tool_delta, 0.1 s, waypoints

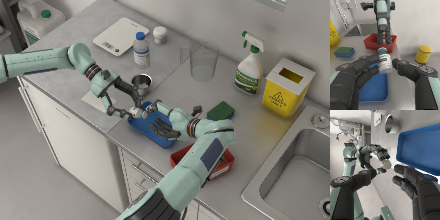R -58 1040 790, -70 44 56, 34 90 -28, 39, tips 0 -31 177, 15 30 179, -15 30 179. L -135 1076 852, 72 39 -57, -62 0 -78, 27, tips 0 27 176, 15 -22 178, -15 -24 178. Camera 1202, -2 78 62, 100 2 0

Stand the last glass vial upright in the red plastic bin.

R507504526508486512499t500500500i500500500m500500500 L500499500500499500485t500489497i500507498m500510497
